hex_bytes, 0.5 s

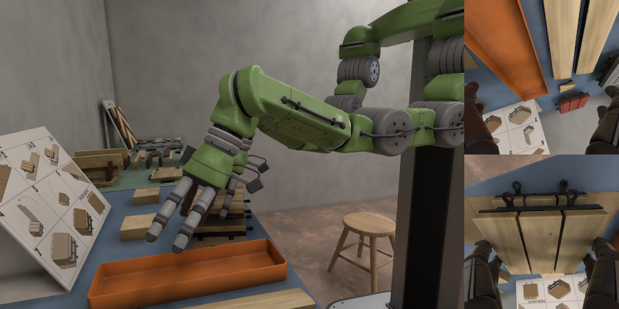R -47 259 705, -38 92 1, -3 0 -100, 126, tips 18 -77 144, 18 79 143, -18 77 145, -18 -76 146. L -95 211 433, -47 86 -20, -3 -24 -97, 126, tips 18 98 129, 18 -99 131, -18 -99 131, -18 98 131. Base. Camera 1125, -1 19 98, 100 4 0

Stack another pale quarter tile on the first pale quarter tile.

85D80489680880280C02680080080080080E7F88007F17F980080080080080080080080080000D800800800800800800800800800800800800800800800
